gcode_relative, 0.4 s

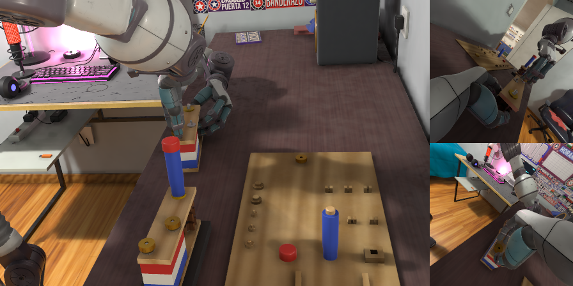R 551 36 121, 0 0 -100, -14 99 0, 34, tips 21 31 154, 33 85 154, 9 85 155. L 580 199 44, -69 -61 -38, -67 74 1, 39, tips 22 -27 153, 30 -85 155, 6 -89 154. Base. Camera 666 -1069 634, -2 89 -46, 100 -2 -10

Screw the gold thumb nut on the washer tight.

T1 G91 G1 X0.6 Y0.4 Z-0.1 A0.0 B-0.3 C32.2 S33.7
T2 G91 G1 X0.0 Y0.0 Z0.0 A0.0 B0.0 C0.0 S24.6
